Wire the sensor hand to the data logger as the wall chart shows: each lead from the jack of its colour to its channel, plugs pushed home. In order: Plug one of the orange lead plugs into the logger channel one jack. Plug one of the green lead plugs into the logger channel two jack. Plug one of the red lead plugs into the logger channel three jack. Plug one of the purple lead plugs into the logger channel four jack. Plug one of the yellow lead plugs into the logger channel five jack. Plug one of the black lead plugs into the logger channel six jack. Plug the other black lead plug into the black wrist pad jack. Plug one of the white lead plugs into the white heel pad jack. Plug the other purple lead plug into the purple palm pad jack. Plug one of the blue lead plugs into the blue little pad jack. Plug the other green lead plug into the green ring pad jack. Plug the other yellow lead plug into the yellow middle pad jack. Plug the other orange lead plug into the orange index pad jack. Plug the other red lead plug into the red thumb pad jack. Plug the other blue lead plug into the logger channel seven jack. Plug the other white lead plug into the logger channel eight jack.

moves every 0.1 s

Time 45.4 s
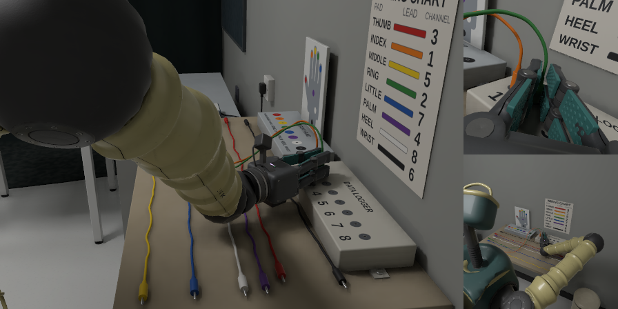C522 R542587449580499559559500420010e473513323

R499497500
hold
hold
R499497500500500500514
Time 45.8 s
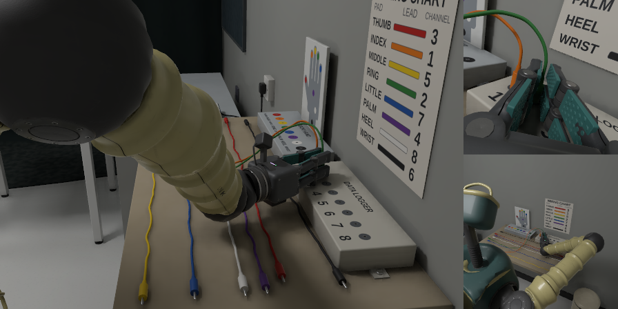C522 R542587449580500559559500420010e473512322

R499497500500500500513
hold
hold
hold
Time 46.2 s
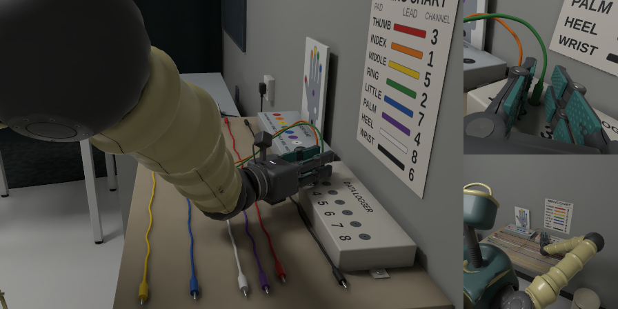C522 R542587449580500559559500420023e473512322

hold
hold
R494498496
R488495491499499500500
R482487484496497502500
